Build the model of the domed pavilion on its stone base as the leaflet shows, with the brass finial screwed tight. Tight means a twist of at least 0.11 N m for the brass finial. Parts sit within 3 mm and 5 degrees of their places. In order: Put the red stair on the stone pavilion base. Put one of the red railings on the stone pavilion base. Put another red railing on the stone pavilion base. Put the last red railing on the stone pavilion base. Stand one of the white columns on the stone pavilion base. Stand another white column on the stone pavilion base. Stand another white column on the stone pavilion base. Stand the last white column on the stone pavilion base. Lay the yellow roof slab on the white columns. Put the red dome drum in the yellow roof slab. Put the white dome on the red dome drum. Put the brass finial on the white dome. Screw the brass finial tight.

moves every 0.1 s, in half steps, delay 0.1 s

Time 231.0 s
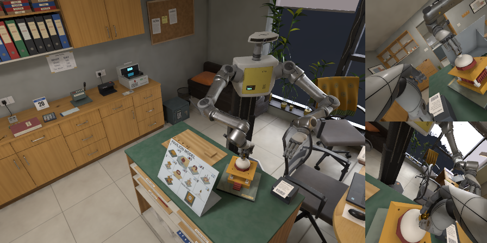C533 R584736508499600500586501551012t516534634i526562636m507562635r489546561e531682570 L651733505471591470562542566104t509510633i525388635m506387635r489387631e748701595

R498498502500610498500t497507498m500499499
R498498502498612498500t497507498r500500501
R498498502498612498500t497507498i499495499
R500498504498610498500t497507498
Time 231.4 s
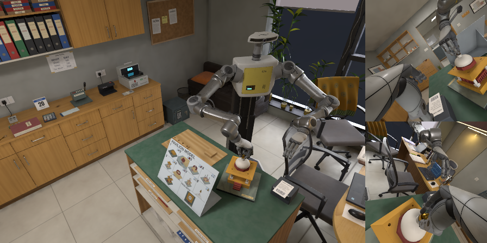C533 R583736508498600501597502475013t516534634i526563636m507563635r489546562e513684583 L651733505471591470562542566104t509510633i525388635m506387635r489387631e748701595

R502498504498610498500t497506498
R502498504496610498500t497506498
R502498504496610498500t497506498
R502498504498610500500t497506498
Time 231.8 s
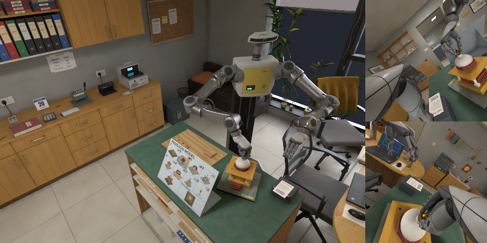C533 R583736508500600501552501415013t516534634i526563636m507563635r489546562e507688591 L651733505471591470562542566104t509510633i525388635m506387635r489387631e748701594

R502498502498610502500t497506498
R502498502498612502500t497506498
R502498504498612502500t498506498
R502498504500604502500t498507498
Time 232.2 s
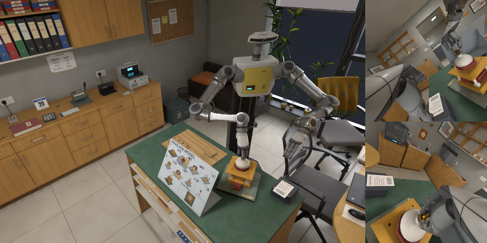C533 R583736508502600500477501403013t516534634i526562636m507563635r489546562e517701588 L651733505471591470562542566104t509510633i525388635m506387635r489387631e748701594

R502498504500590504500t498507498
R504498504502578504500t498507499e572494453
R506498504502578502500t498506499e531402426
R502498504502588502500t498506499e516330409
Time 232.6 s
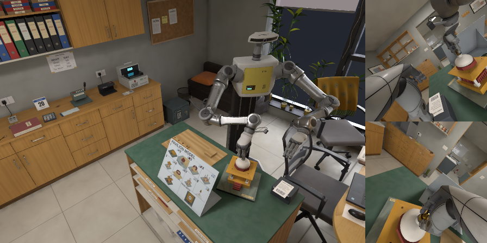C533 R584736508502600500424501434013t516534634i526562636m507563635r489546562e533707580 L651733505471591470562542566104t509510633i525388635m506387635r489387631e748701594

R494496504502594504500t498506498e530330419
R494496502502582502500t497506498e547382442
R498494502502560502500t498506498e544432464
R498494504502532500500t498507498
